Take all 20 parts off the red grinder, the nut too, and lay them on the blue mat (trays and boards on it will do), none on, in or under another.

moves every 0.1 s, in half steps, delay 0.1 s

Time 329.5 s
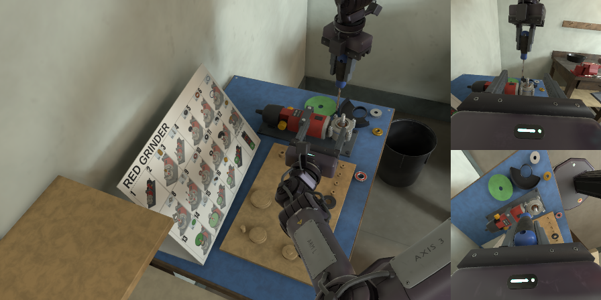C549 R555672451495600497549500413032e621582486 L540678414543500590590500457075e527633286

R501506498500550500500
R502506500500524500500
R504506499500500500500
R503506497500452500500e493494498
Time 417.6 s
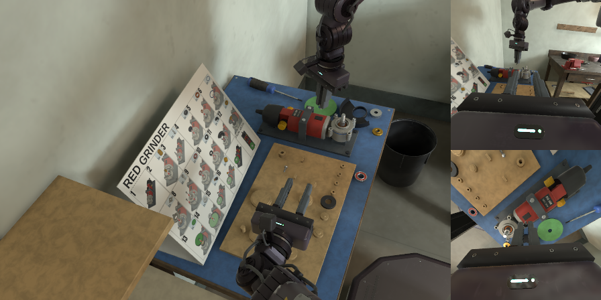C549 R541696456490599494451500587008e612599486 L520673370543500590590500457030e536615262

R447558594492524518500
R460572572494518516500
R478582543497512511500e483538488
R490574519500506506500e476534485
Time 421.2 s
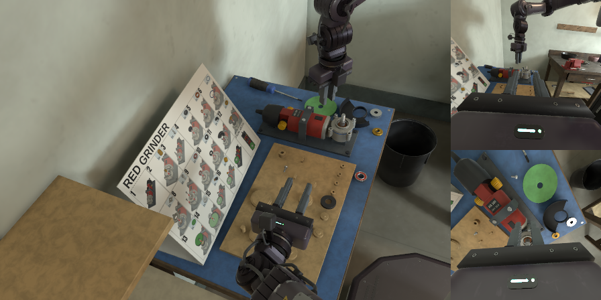C549 R552699455500600501594500535018e614606486 L519673370543500590590500457030e536615262

R526532471498558500500e500512498
R515538486498532500500e499522496
R507534496
R502520500500502500500
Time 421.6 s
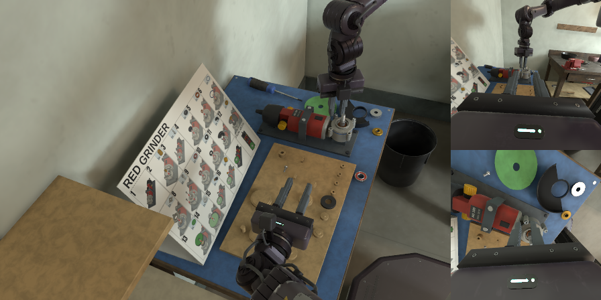C549 R555706451500600500600500506018e614609486 L519673370543500590590500457030e536615262

R502508500
R502500500
hold
hold
R502500500500500500497
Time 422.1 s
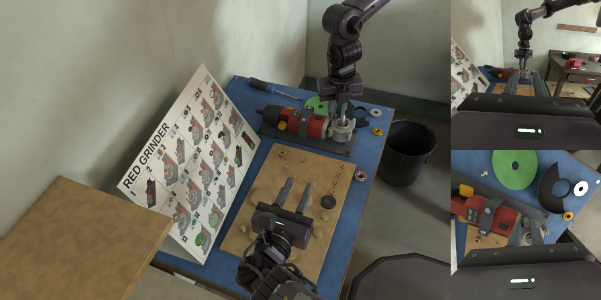C549 R555708451500600500600500506018e614609485 L519673370543500590590500457030e536615262

hold
hold
hold
R502498501500500500496
hold
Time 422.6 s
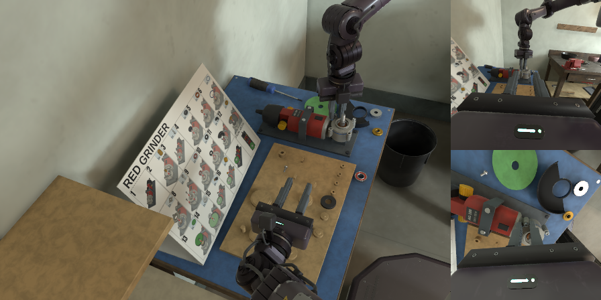C549 R555708451500600500600500506014e614609485 L519673370543500590590500457030e536615262

R502498500500500500497
hold
R502498500500500500497
hold
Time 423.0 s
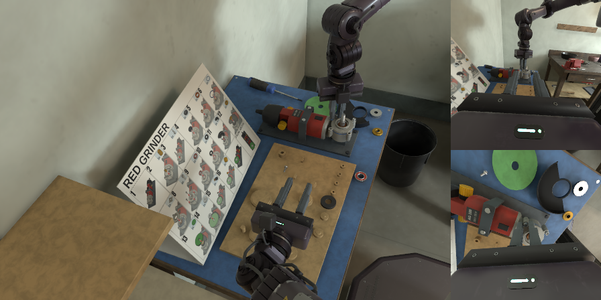C549 R555708451500600500600500506008e613609485 L519673370543500590590500457030e536615262

hold
hold
R502500500498488500500
R504500499498466500500
R504500501500448500500
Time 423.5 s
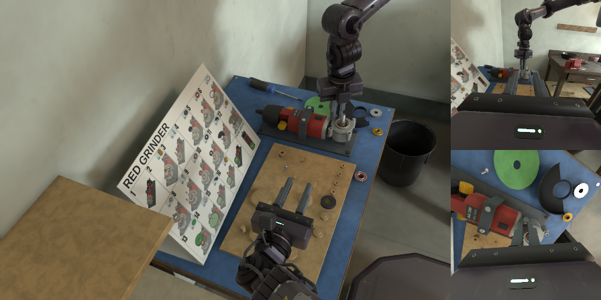C549 R555708451500600500598500518008e614609485 L519673370543500590590500457030e536615262

R504500501500436500500
R502500501500440502500
R504500501500458502500
R504494501500476500500
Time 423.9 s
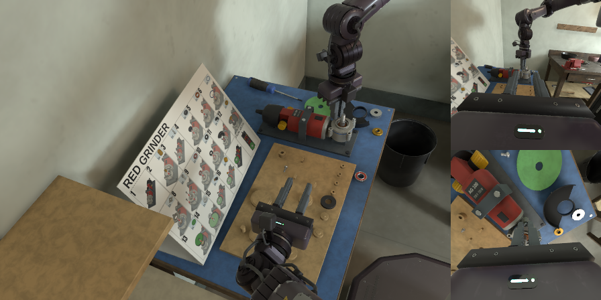C549 R556708451500600500583500556008e614608486 L519673370543500590590500457030e536615262

R502484500500488500500
R500466500
R499444502
R481448523505506503500e494474501
